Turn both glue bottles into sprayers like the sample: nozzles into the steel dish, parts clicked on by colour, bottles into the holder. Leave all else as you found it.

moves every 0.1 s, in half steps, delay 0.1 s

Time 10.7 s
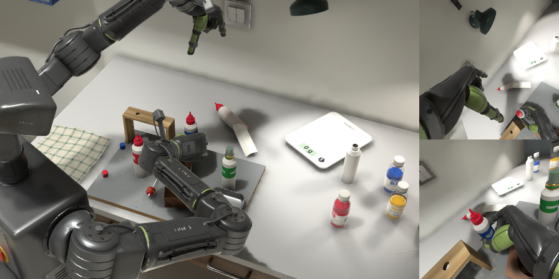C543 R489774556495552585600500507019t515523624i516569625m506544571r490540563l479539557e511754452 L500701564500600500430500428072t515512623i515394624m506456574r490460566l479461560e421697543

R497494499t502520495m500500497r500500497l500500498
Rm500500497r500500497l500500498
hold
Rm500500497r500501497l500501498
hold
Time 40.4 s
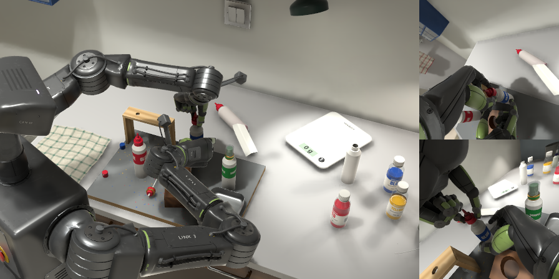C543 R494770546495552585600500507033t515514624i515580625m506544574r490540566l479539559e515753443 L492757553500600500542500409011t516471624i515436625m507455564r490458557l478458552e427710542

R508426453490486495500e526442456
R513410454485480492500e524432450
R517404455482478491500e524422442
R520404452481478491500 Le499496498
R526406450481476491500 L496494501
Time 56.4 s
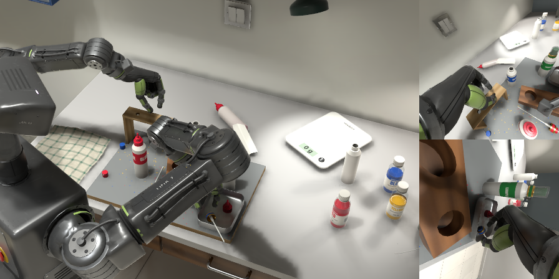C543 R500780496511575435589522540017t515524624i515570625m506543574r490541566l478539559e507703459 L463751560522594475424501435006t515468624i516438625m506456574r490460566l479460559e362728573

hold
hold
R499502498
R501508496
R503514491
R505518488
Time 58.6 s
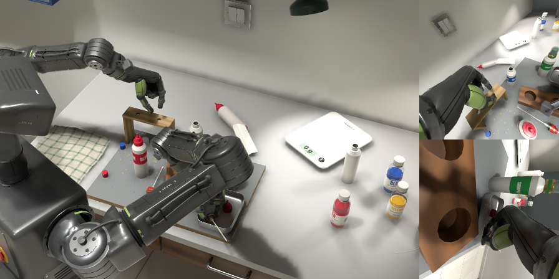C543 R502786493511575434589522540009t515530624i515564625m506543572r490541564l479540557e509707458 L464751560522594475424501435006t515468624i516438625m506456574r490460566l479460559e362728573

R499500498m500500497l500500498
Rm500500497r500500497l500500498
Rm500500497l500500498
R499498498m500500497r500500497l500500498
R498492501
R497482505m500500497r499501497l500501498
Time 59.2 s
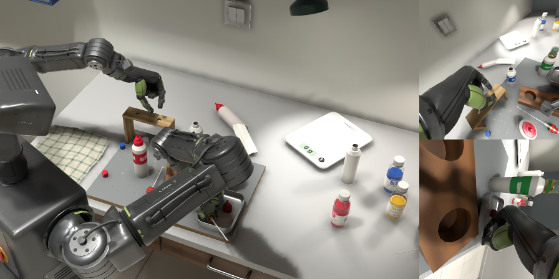C543 R501786493511575434589522540008t515530624i515564625m506544566r491540559l479540553e509707458 L464751560522594475424501435006t515468624i516438625m506456574r490460566l479460559e362728573

R495468510507500502500
R492456515514500504500
R495446516523502507500m500501499r500501499l500501499e506466467
R497440518532502509500e510462453
R497440518535502510500
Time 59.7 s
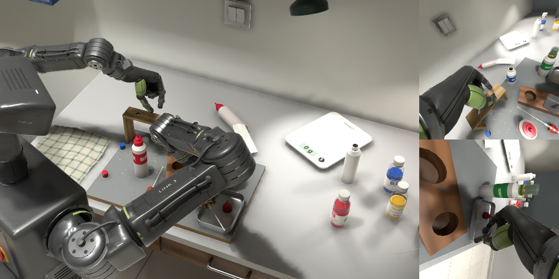C543 R500776498507583445588520542009t515531624i515564625m506544563r490542556l478542551e510701454 L464751560522594475424501435006t515468624i516438625m506456574r490460566l479460559e362728573

R497442518535502510500
R498442520537502509500
R497444522537502509500
R497446522537504511500
R497446524537502511500
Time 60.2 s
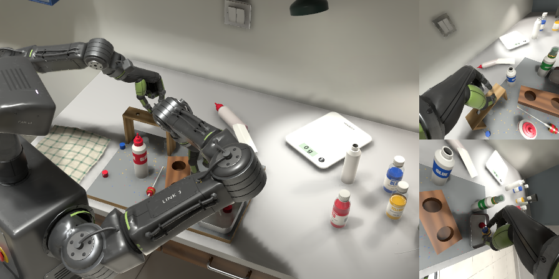C543 R498761505497597476587514547009t515531624i515564625m506545563r490542556l478542551e514695440 L464751560522594475424501435006t515468624i516438625m506456574r490460566l479460559e362728573

R498448526537502509500
R498450526535502510500e505496463
R498450528535502510500
R497452530537502509500
R496454533537502511500
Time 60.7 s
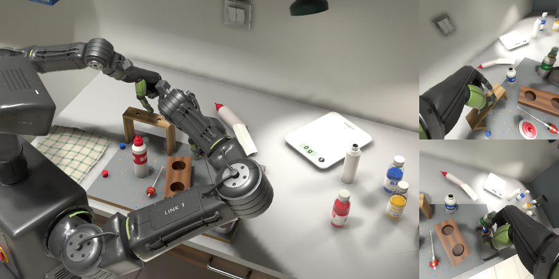C543 R497747514487599510587507549009t515531624i515564625m506545563r490542556l478542551e516695429 L464751560522594475424501435006t515468624i516438625m506456574r490460566l479460559e362728573

R496458533537502511500
R496460535537502509500
R498462539537502509500
R496464541537502511500
R497470543537502511500e506516500
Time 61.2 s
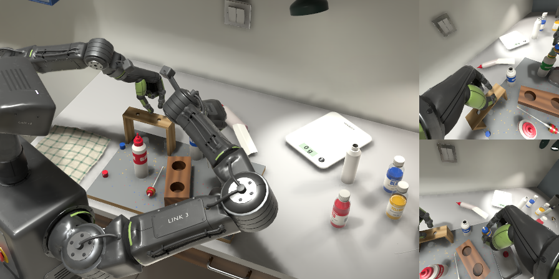C543 R496736526477587542587499549009t515531624i515564625m506545563r490542556l478542551e518698424 L464751560522594475424501435006t515468624i516438625m506456574r490460566l479460559e362728573

R496474545537502509500
R496478547537504509500
R495482550537504511500
R495488552537502511500
R495494552537502509500
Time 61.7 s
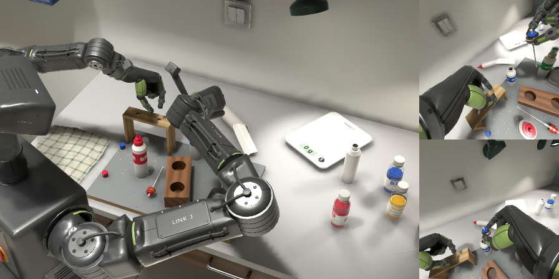C543 R494729541469565570589493546009t515531624i515564625m506545563r490542556l478542551e520705427 L464751560522594475424501435006t515468624i516438625m506456574r490460566l479460559e362728573

R496500547534502508500
R496502535525502507500e503538524
R496502520516500503500e501526516
R496500508509500501500e501516508
hold
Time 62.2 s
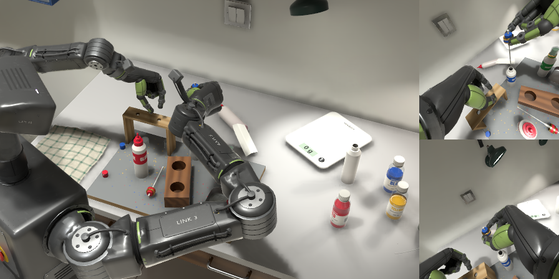C543 R493729551466545582590489543009t515531624i515564625m506545563r490542556l478542551e521715434 L464751560522594475424501435006t515468624i516438625m506456574r490460566l479460559e362728573

R499498498
hold
Rt502515496i502485496r500501500
Rt503518495i503483495
R499498496t503518494i503483494
R498500494t502519494i503482494
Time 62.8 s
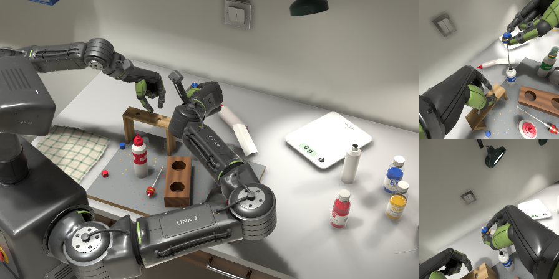C543 R493729551466545583590489543008t516532624i516564625m506545563r490543556l478542551e521716434 L464751560522594475424501435006t515468624i516438625m506456574r490460566l479460559e362728573

R498504494i503481494
R499510496
R499518496
R499530496
R499542496e502522499
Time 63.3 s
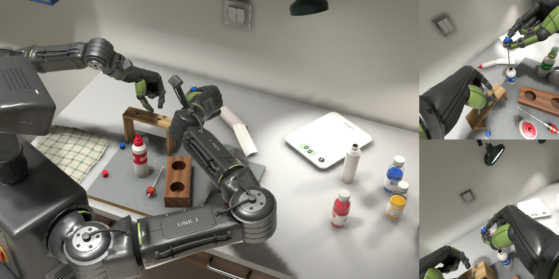C543 R493732551466545583590489543007t516532624i516563625m506545563r490543556l478542551e522718434 L464751560522594475424501435006t515468624i516438625m506456574r490460566l479460559e362728573

R501556497
R501566497
R501566497
R499560496e497538505
R499544496
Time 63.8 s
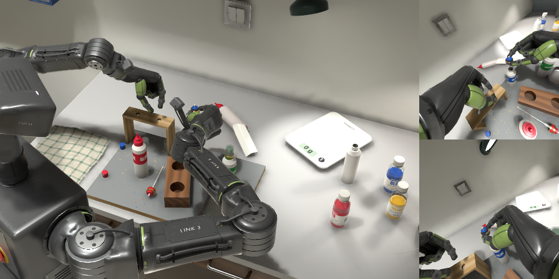C543 R493749551466545583590489543007t516532624i516563625m506545563r490543556l478542551e522729434 L464751560522594475424501435006t515468624i516438625m506456574r490460566l479460559e363729573

R499528498
R499514498
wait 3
R499498498
R501500496
R501502496
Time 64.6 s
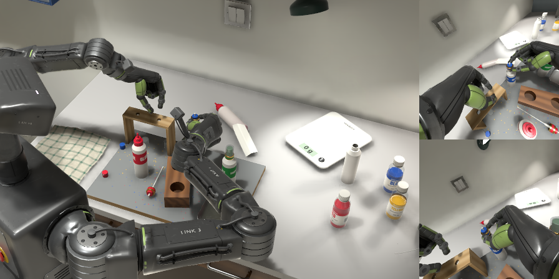C543 R493755551466544583590489543007t516532624i516563625m506545563r490543556l478542551e522733434 L464751560522594475424501435006t515468624i516438625m506456574r490460566l479460559e362728573

R501506496
R499512496
R499516496
R499514498
R499510498
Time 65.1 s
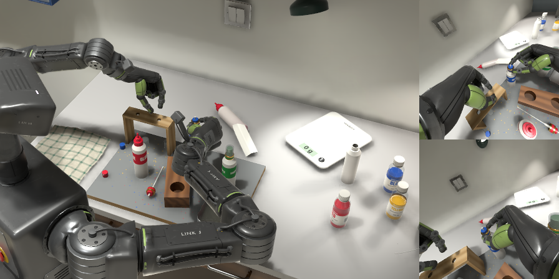C543 R493758550466545583590489543007t516532624i516563625m506545563r490543556l478542551e522735433 L464751560522594475424501435006t515468624i516438625m506456574r490460566l479460559e362728573

hold
hold
hold
Rt501509497i501490497 L493484498500494500500t500508500i499492500
Rt499500500i500499500 L486468496501484502500
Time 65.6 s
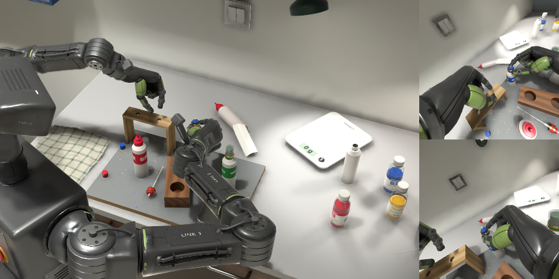C543 R493759550466544583590489543007t516532624i516563625m506545563r490543556l478542551e522737433 L464751560522594475424501435006t515468624i516438625m506456574r490460566l479460559e362728573

Rt500498500i500502500 L467454496501470502500
Rt499496500i500504500 L448450494501460502500
R497498497t499490500i500509500m500499503r500499502l500499501 L427466494501454504500
Ri499509500m500499506r500498504l501498505 L412494494501450504500
R497494499i499505500m500500506r500499503l500499503 L412526494501450504500
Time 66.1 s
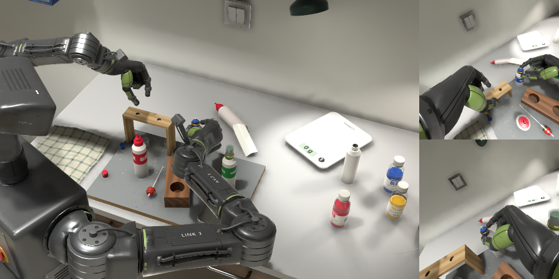C543 R493759550466545583590489543012t516528624i516567626m506545563r490543556l478542551e522737433 L455742559527594481443500418018t515476624i515430625m506456574r490460566l479460559e359722573

Rm500500506r500499506l501498503 L418552494499450504500
R499494496m500500505r500499505l501498503 L432572496500448506500
R500490494m500500504r500499505 L447584498502448506500e505524503
R502478487r500500502l500500502 L464594499502450506500e522520503
R507464481r500500502l500500501 L479598500499450504500e539510504
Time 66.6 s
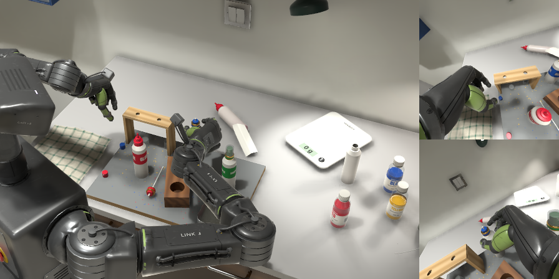C543 R493758549466545583590489543023t515520624i515574626m506543572r490540564l479539557e522736432 L434754558530595495488499401018t515476624i515430625m506456574r490460566l479460559e352726572

R511444474m500500501l500500501 L492594502499452504500e556512503
R515428468l500500501 L502586506501456504500e561526502
R521422462e503444457 L505564503501466504500
R528424457l500501501e501446445 L504540501501478502500
R541448451e498468435 L502518499
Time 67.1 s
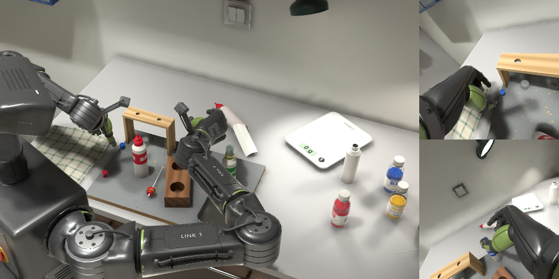C543 R497743542466545583590489542023t515520624i515574626m506543574r490540566l478538559e524725424 L431781560525596509533500406018t515476624i515430625m506456574r490460566l479460559e365731573

R553480448e496490428 L500504500500498500500
R560504443e493504425
R560518445e490510430
R545518456e491506444 L499498498
R526510471e492504469
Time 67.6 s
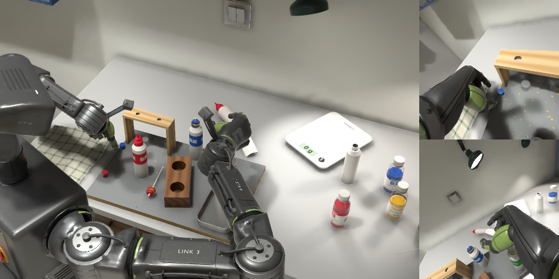C543 R511738528466544583590489543023t515520624i515574626m506544574r490540566l478539559e523722405 L431783560524596510537500407018t515476624i515430625m506456574r490460566l479460559e367733573

R512500486
hold
hold
hold
hold
hold
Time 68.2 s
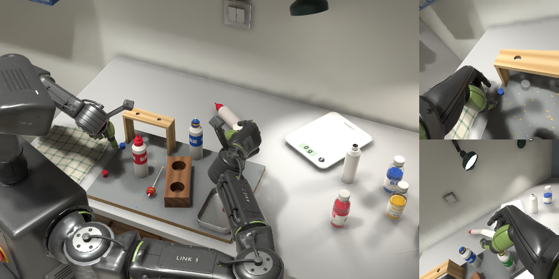C543 R516740525466545583590489543023t515520624i515574626m506544574r490540566l478539559e522722400 L431784560524597510537500407018t515476624i515430625m506456574r490460566l479460559e367733573

R496498501 L496498501
hold
hold
hold
L502500499
L506504500
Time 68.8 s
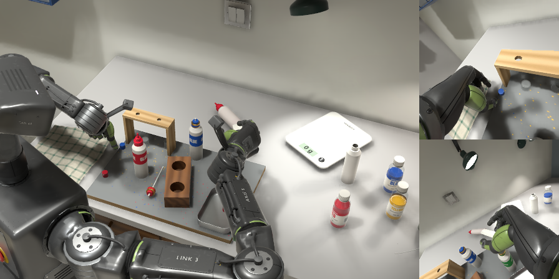C543 R515740525466545583590489543023t515520624i515574626m506544574r490540566l478539559e522723400 L431783560524597510537500407018t515476624i515430625m506456574r490460566l479460559e367733573

L513510502
L516514503
L516514503
L516514503t500495500i500504500
L511510503
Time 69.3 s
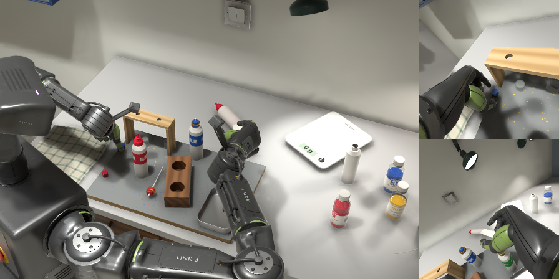C543 R515740525466545583590489543023t515520624i515574626m506544574r490540566l478539559e522723400 L435787561524597510537500407018t515476624i515430625m506456574r490460566l479460559e370735573

L507506502t500495500i500504500
Lt500496500i500504500
L500500500t500496500i500504500
Li500505500
Lt500496500i501505500
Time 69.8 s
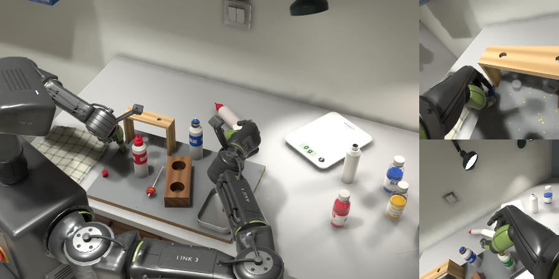C543 R515740525466545583590489543023t515520624i515574626m506544574r490540566l478539560e522722400 L437789562524597510537500407007t515469624i515437625m506456574r490460566l479460559e371736573

Lt500496500i501505500
Lt500499500i500501500
L498496501t501495498i501506498m500500499r500500499l500500499
L493492498t501489496i502511496m500500497r500500497l500500497
L488486495t501486495i502514495
L484474488504502501500t501487496i502512496m500500497r500500497l501500497
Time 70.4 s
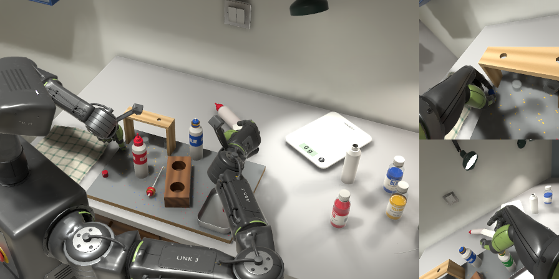C543 R515740525466545583590489543023t515520624i515574626m506544574r490540566l478539559e522723400 L437788562524597510537500407003t515467624i516440625m506456573r490460565l479460558e371735573

L483462480507504502500t501487496i502513495m500500497r500500497e507472502
L492444469512512505500m500500497l500499498e530440501
L507430462516520505500m500500497r500500497l500500498e546412494
L525420465514526506500e543394489
L540418475508532506500m500500497r500499497l500499498e530384476
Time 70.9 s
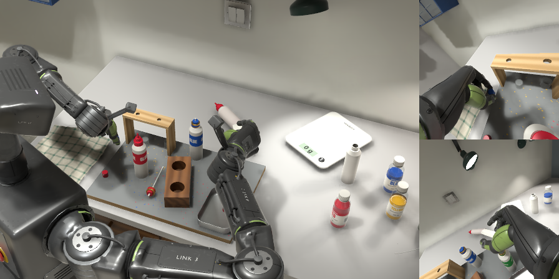C543 R515740525466545583590489543023t515520624i515574626m506544574r490540566l478539559e522722400 L435776556523596516529509405003t515466624i516441625m507456568r490460560l479460554e376723573

L556422484501536504500e510388472
L569428493496536501500m500500497l500499498e497414476
L580436500492538501500t502486496m500500497r499499498l500499498e495454485
L588446506489540499500e499482492
L591456509491540497500e506506500
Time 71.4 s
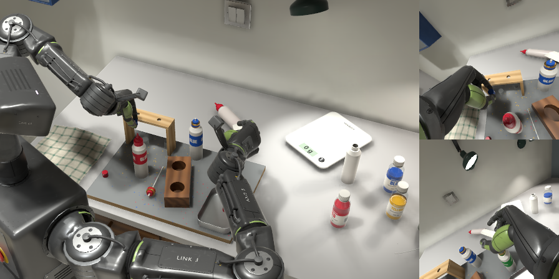C543 R515740525466544583590489543023t515520624i515574626m506544574r490540566l478539559e522722400 L452756552524597509496510401003t515466624i516441625m507456564r490459557l478459552e379699567

L593464510492538496500m500499499r500498499e516518503
L597474509492538494500e528522502
L599484507492538494500e537518497
L590498501495534497500
L578510494498530501500
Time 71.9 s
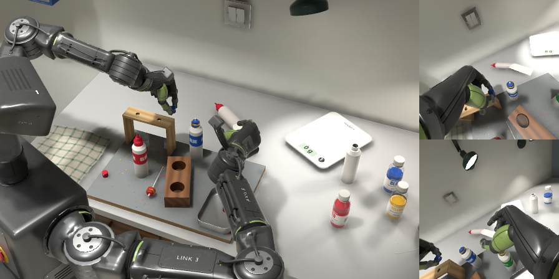C543 R515740525466545583590489543023t515520624i515574626m506544574r490540566l478539559e522722400 L479748555527596492461503408003t516466624i516440625m507455562r490457556l478458551e385701566

L555514489499522503500
L532512490499514504500
hold
L499502498500502500500
hold
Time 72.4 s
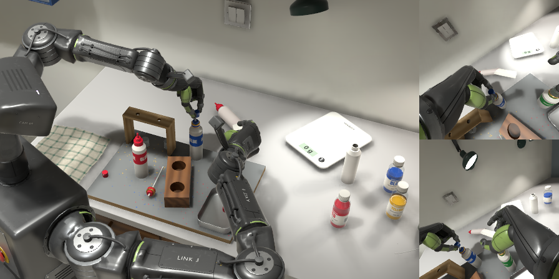C543 R516740525466544583590489543023t515520624i515574626m506544574r490540566l478539559e522722400 L492750553521597486444500417003t516466624i516440625m507455562r490457556l478458551e395704564

hold
hold
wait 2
L496500501
hold
hold
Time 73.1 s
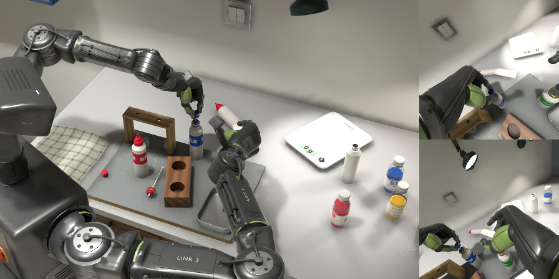C543 R515740525466544583590489543023t515520624i515574626m506544574r490540566l478539559e522722400 L492750553522597486444500417003t516466624i516440625m507455562r490457556l478458551e395704565

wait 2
L496500501501500502500t503485495i502514495
L496504501499500504500
L496510501499500504500
L496514501
L496514501
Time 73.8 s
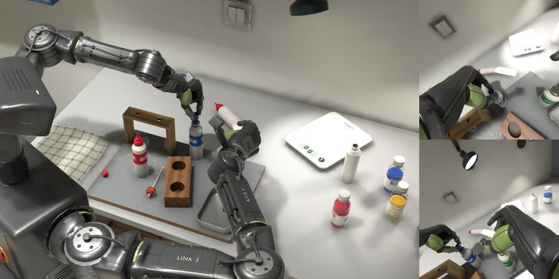C543 R515740525466544583590489543023t515520624i515574626m506544574r490540566l478539559e522722400 L492753553519597486444499417003t517466624i516441625m507455562r490457556l478458551e395705564

L496512501
L496508501
Lt500485495
hold
L497504499501500502500
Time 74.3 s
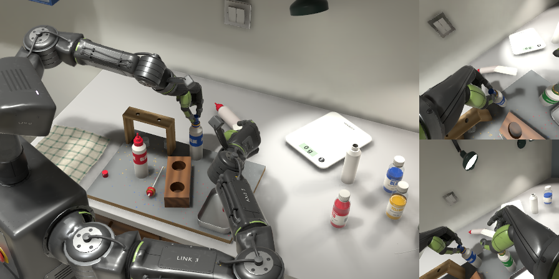C543 R515740525466544583590489543023t515520624i515574626m506544574r490540566l478539559e522722400 L491755553519597486444499417003t517466624i516441625m507455562r490457556l478458551e395706565

hold
Lt500489497i501510497
Lt500496499i500504499
Lt500501500i500499500
Lt500503500i500497500
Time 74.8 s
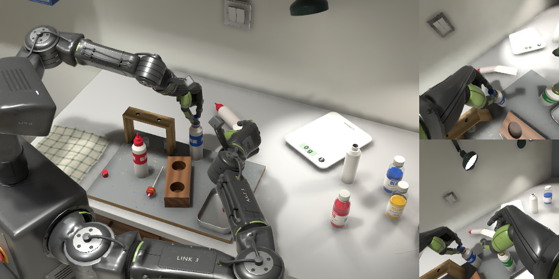C543 R515740525466544583590489543023t515520624i515574626m506544574r490540566l478539559e522722400 L491755553519597486444499417004t516467624i516440625m507455562r490457556l478458551e395706565

Lt500505500i500495500
Lt500512500i500489500m500501505r500502504l500502504
L497496499t499509500i499491500m500501504l500501503
Lm500502508r500502507l501502506
Lm500501507r500500504l500500503
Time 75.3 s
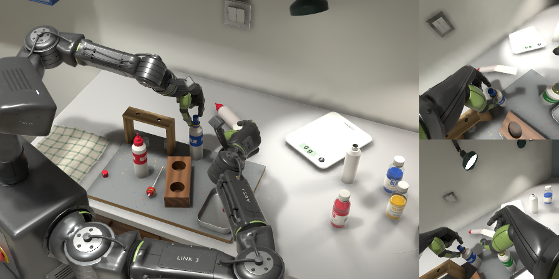C543 R515740525466544583590489543023t515520624i515574626m506544574r490540566l478539559e522722400 L491755553518597486444499417020t516477624i515429625m507456566r490459559l478459554e395706565

Lm500500506r500500504l500500503
Lm500500502l500500502
Lm499499502r500500502
L496496499r500500502
Ll501500501
L496496499r500501501
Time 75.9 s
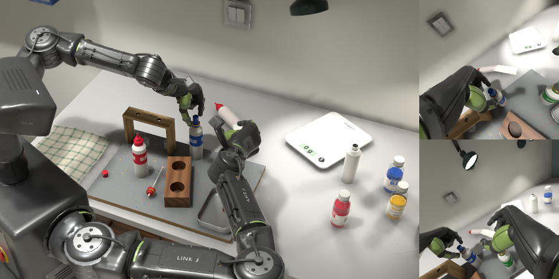C543 R515740525466544583590489543023t515520624i515574626m506544574r490540566l478539559e522722400 L491755553518597486444499417021t516478624i515428625m506457574r490459565l478460558e395706565

L497494499
L497490497l500501501
L494482495502500499500
L494474494504500501500
L489472487509500503500e505472488
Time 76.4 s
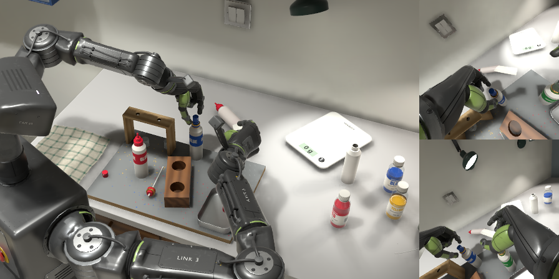C543 R516740525466544583590489543023t515520624i515574626m506544574r490540566l478539559e522722400 L491752552518597487444499417021t516478624i515428625m506456574r490460566l479461560e395705565

L485478480512498505500
L485488478512498505500
L486498483509500503500
L491506492
L495512497503500501500
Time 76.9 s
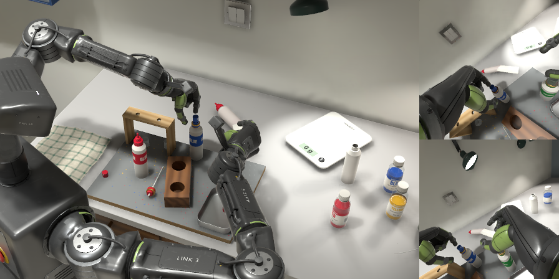C543 R516740525466544583590489543023t515520624i515574626m506544574r490540566l478539559e522723400 L488749548515599496445505417021t516478624i515428625m506456574r490460566l479461560e397700562

L496518499
L497520499
L496524499
L496530499
L496534499
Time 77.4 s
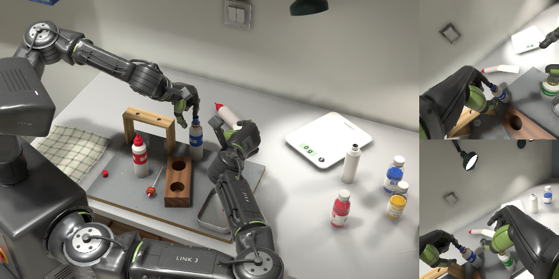C543 R515740525466544583590489543023t515520624i515574626m506544574r490540566l478539559e522722400 L488752548516599499445508417021t516478624i515428625m506456574r490460566l479461560e397701562

L498538501i500500501
L498538501
L496536499i500500502
L495528497
L496518499
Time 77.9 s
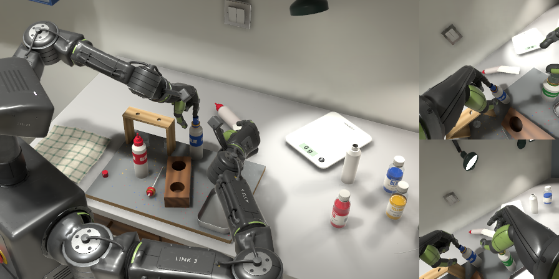C543 R515740524466544583590489543023t515520624i515574626m506544574r490540566l478539559e522723400 L488752548518598500445510417021t516478624i515429624m506456574r490460566l479461560e397702562

L497510499
L497502499e499494498
L497494499
L498488501i500503500
L501486504499500504500t500495499i501508498m500500499l500500499
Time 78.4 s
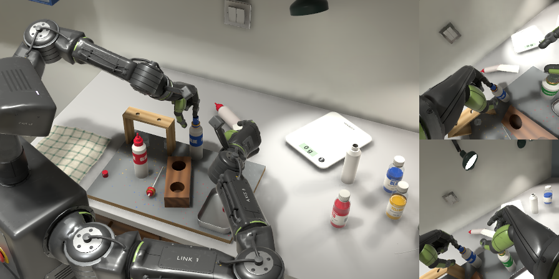C543 R516740525466544583590489543023t515520624i515574626m506544574r490540566l478539559e522723400 L488751548515599498445506417021t516478624i515428626m506456574r490460566l479461560e397700562

L507490510501500508500t500489498i501513497m500500497r500500497l501500498
L516492518503500516500t500498501i500501500m500500501r500499500l501500500
L517496522504500520500t500498500i500502500m500500501r500499500
L514508517504500513500t499504501i499494501m500500502r500500502l500500501
L507520510504500507500
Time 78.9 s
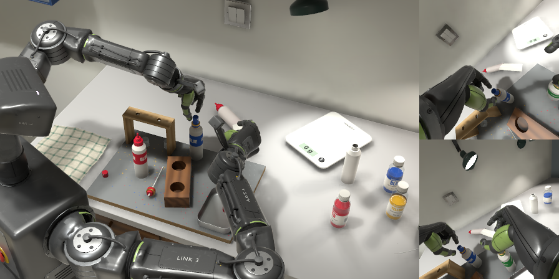C543 R516740525466544583590489543023t515520624i515574626m506544574r490540566l478539559e522722400 L491750552504600499445501417012t515473624i516435625m506457574r490459565l479461559e402699559

L500520506
L499516503500500500500t500501500
L498508501
L497502499
hold
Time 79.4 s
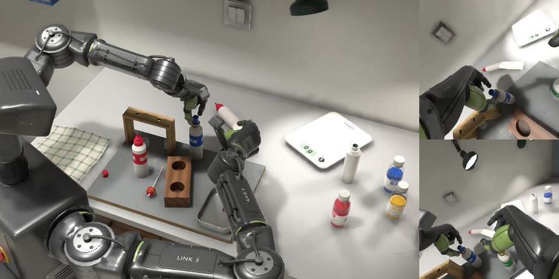C543 R515740525466544583590489543023t515520624i515574626m506544574r490540566l478539559e522722400 L492754553500600500445500417016t515475624i515432625m506456574r490460566l479461559e405701558

hold
Lt500495500i500504500
L497498499
Li500505500
Lt500496500i500505500
Li500505500
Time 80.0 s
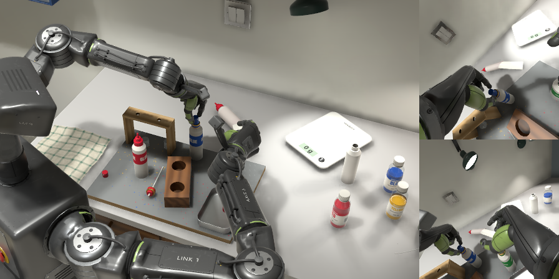C543 R515740525466544583590489543023t515520624i515574626m506544574r490540566l478539559e522723400 L492755553500600500445500417010t515471624i515435625m506457574r490460566l479461559e405701558

Lt500497500i500505500
Lt500496500i501505500
Lt500498499i500503499
L498492501t501491497i502509497m500500498r500500498l500499498
L498488501t501485495i502515494m500500497r500500497l501500497
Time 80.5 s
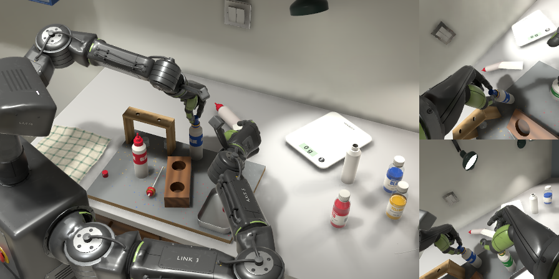C543 R515740525466544583590489543023t515520624i515574626m506544574r490540566l478539559e522723400 L492754553500600500445500417005t515468625i516440626m506457574r490460566l479461559e405701558

L497484499t502483495i503515494m500500497l501500497
L496486499i503516494m500500497r500500497l501500497
L496490501m500500497r500500497
Lm500500497r500500497l500500498
Lm500500497r500500497l500500498
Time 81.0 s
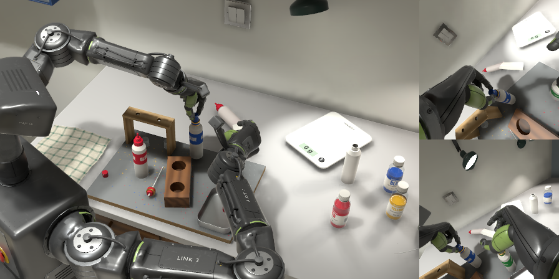C543 R515740525466544583590489543023t515520624i515574626m506544574r490540566l478539559e522723400 L492752553500600500444500417003t515467624i517441625m506456570r490460562l479461555e405700558

hold
Lm500500497r500499497l500499498
L497500499
L497504499m500500497
L497508499r499499499l500499499e502500499
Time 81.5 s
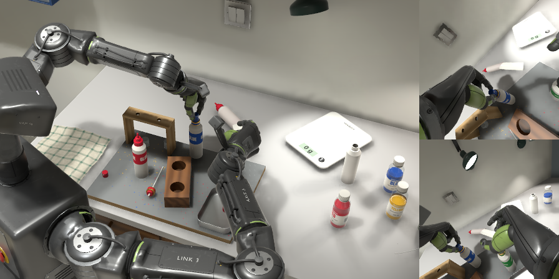C543 R515740525466544583590489543023t515520624i515574626m506544574r490540566l478539559e522723400 L492752553500600500445500417003t515467624i517441625m506456565r491459558l479460552e405700558

L498510501t502488496i501512496e502500499
L498508501t500496499i500504499m500500501r500500499
L496506499t500501500i500499500r501501501l500501501
L495502497t500503500i500497500
Lt500505500i500495500
